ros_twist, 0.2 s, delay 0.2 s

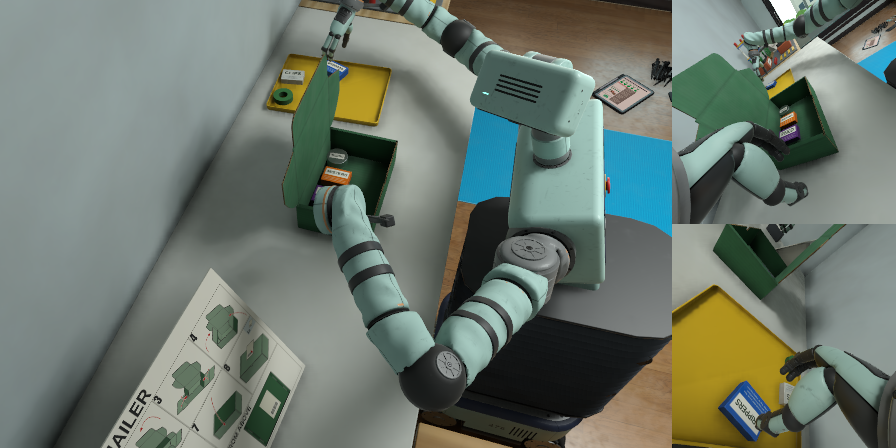R 658 -408 889, 14 -4 -99, 34 94 1, 56, tips 13 5 104, 18 73 105, 3 74 105. L 477 186 942, -8 -3 -100, -42 91 0, 40, tips 13 -13 104, 17 -66 105, 3 -66 105. Base. Camera 326 817 1812, 16 -58 -80, -96 -27 1

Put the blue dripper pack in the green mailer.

right_twist: {linear: {x: 0.000, y: -0.002, z: -0.011}, angular: {x: 0.01, y: 0.00, z: -0.03}}
right_gripper: {position: 0.057}
right_thumb: {thumb_x: 0.000, thumb_y: 0.000, thumb_z: 0.000}
right_index: {index_x: 0.000, index_y: 0.000, index_z: 0.000}
right_middle: {middle_x: 0.000, middle_y: 0.000, middle_z: 0.000}
left_twist: {linear: {x: 0.000, y: 0.000, z: 0.000}, angular: {x: 0.00, y: 0.00, z: 0.00}}
left_gripper: {position: 0.040}
left_thumb: {thumb_x: 0.000, thumb_y: 0.000, thumb_z: 0.000}
left_index: {index_x: 0.000, index_y: 0.000, index_z: 0.000}
left_middle: {middle_x: 0.000, middle_y: 0.000, middle_z: 0.000}
cmd_vel: {linear: {x: 0.000, y: 0.000}, angular: {z: 0.00}}
